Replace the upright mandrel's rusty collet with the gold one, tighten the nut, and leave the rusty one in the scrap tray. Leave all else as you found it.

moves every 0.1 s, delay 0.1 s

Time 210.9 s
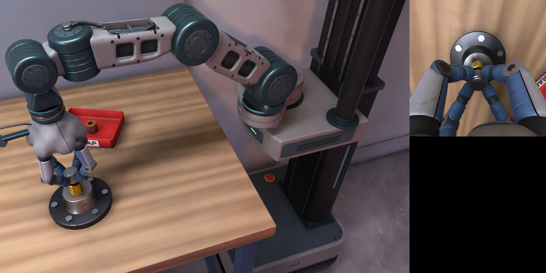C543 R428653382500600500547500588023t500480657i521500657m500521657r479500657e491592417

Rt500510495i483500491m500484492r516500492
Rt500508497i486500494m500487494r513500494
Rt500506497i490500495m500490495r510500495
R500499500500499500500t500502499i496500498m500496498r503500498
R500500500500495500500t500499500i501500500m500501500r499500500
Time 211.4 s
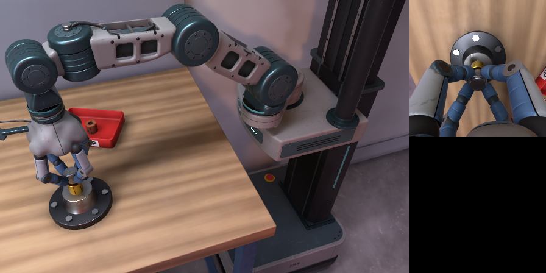C543 R428653382500600500550500586024t500479657i522500658m500522657r478500657e491592417

R500500500500487500500t500497500i503500500m500503500r497500500
R500500500500477500500t500496500i504500500m500504500r496500500
R500500501500461500500
R500500501500447500500t500498500e500496502
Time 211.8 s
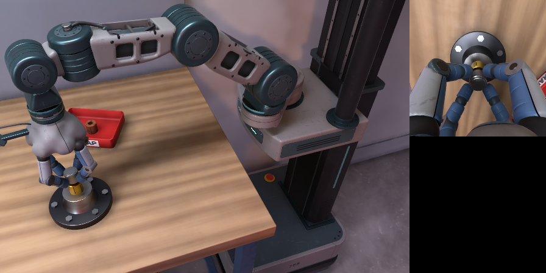C543 R428653382500600500518500598032t500475657i525500658m500526657r475500657e490592417

R500500500500440500500t500499500i502500500
R500500500500439500500t500499500i501500500
R500500500500439500500r499500500
R500499501500439500500t500499500
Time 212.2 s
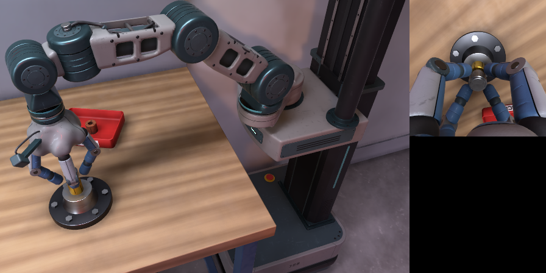C543 R428653382500600500435500576034t500474657i527500658m500527657r474500657e490590418

R500500501500439500500
R500500500500439500500
R500500500500439500500
R500500500500439500500
